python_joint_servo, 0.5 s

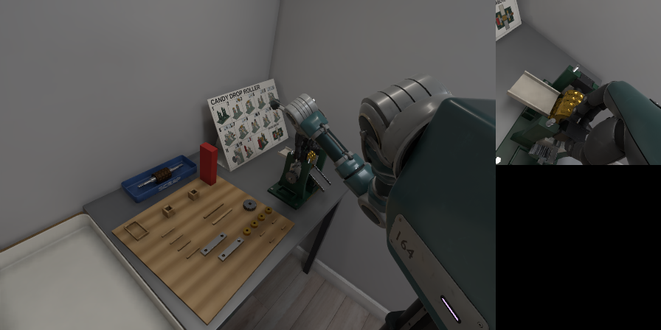R joints -30 14 73 119 -2 -111 74, 3 -584 193, 1 0 -100, -78 -62 0, 18, tips 14 30 124, 23 62 126, 6 63 125, -10 42 56, -22 41 51. Torso joints 845. Base. Camera 351 146 703, -18 -78 -60, -98 14 11
arm.servo_j([-0.531, 0.245, 1.270, 2.069, -0.043, -1.930, 1.293])
arm.gripper.move(0.018)
arm.move_thumb(0.014, 0.030, 0.124)
arm.move_index(0.023, 0.062, 0.126)
arm.move_middle(0.006, 0.063, 0.125)
arm.move_ring(-0.010, 0.042, 0.056)
arm.move_little(-0.022, 0.041, 0.051)
torso.move(0.845)
base.move(0.000, 0.000, 0.000)

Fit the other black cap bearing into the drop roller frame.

arm.servo_j([-0.518, 0.210, 1.238, 2.027, -0.071, -1.860, 1.313])
arm.gripper.move(0.003)
arm.move_thumb(0.017, 0.048, 0.118)
arm.move_index(0.022, 0.052, 0.122)
arm.move_middle(0.006, 0.053, 0.121)
arm.move_little(-0.021, 0.041, 0.051)
